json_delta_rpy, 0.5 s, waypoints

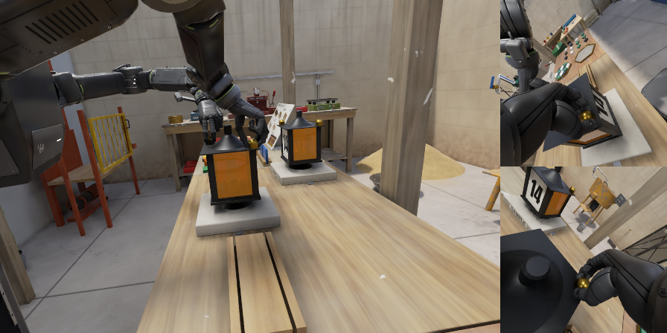R 548 -34 221, 0 0 -100, 100 -10 0, 15, tips 11 26 104, 20 50 104, 5 56 105, -9 36 47, -18 35 43. L 473 107 222, 0 -1 -100, 9 100 -1, 13, tips 18 -26 103, 22 -50 105, 4 -52 105, -9 -36 47, -18 -35 42. Base. Camera 291 -609 339, 38 88 -28, 91 -41 -8

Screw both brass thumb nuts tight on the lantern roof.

{"right": {"position": {"x": 0.6, "y": -0.4, "z": -0.7}, "rotation": {"roll": 0.0, "pitch": -0.1, "yaw": 1.0}, "grip": 0.01, "thumb": {"thumb_x": 10.0, "thumb_y": 25.9, "thumb_z": -12.0}, "index": {"index_x": -1.2, "index_y": -9.6, "index_z": -3.7}, "middle": {"middle_x": -1.1, "middle_y": -18.1, "middle_z": -9.0}, "ring": {"ring_x": -0.2, "ring_y": 0.2, "ring_z": -0.4}, "little": {"little_x": 0.3, "little_y": 0.0, "little_z": 0.1}}, "left": {"position": {"x": 0.6, "y": -0.3, "z": 0.3}, "rotation": {"roll": -0.1, "pitch": 0.1, "yaw": 0.0}, "grip": 0.00, "thumb": {"thumb_x": -13.1, "thumb_y": -22.9, "thumb_z": -11.0}, "index": {"index_x": -4.1, "index_y": 13.2, "index_z": -5.1}, "middle": {"middle_x": 1.0, "middle_y": 16.1, "middle_z": -8.0}, "ring": {"ring_x": -0.2, "ring_y": -0.2, "ring_z": 0.0}, "little": {"little_x": 0.3, "little_y": 0.0, "little_z": -0.1}}}
